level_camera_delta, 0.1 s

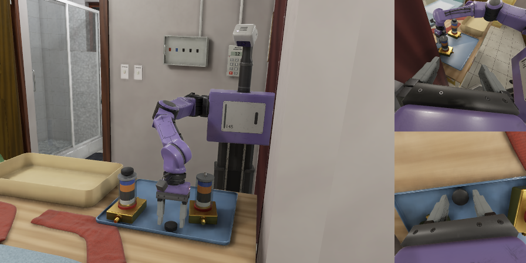R -54 483 799, -3 99 -17, -99 0 16, 58. L 345 182 1083, -85 49 -20, -18 9 98, 94. Base. Camera 521, 1 24 97, 100 -5 0

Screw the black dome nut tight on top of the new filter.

R500511500500500500500 L500500500 B500500500
